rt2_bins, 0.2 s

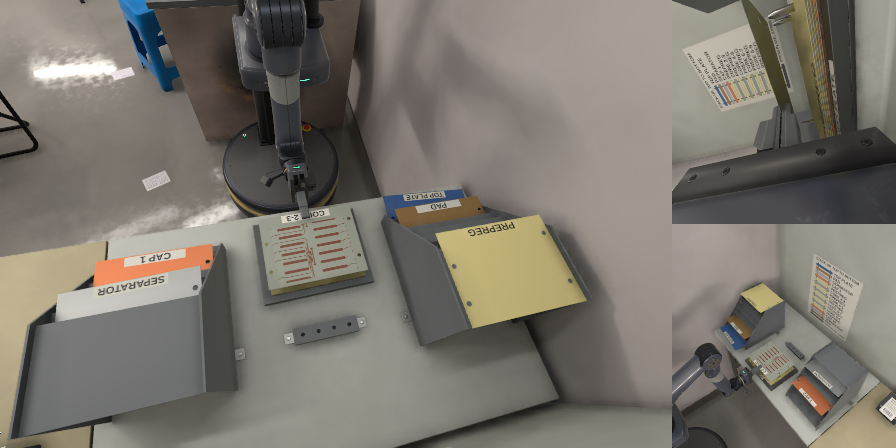R 658 1 70, 100 1 1, 1 0 -100, 0. Base. Camera 1041 -71 798, -42 17 -89, 22 97 8

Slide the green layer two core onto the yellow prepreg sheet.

0 128 128 124 127 130 128 255 128 128 128
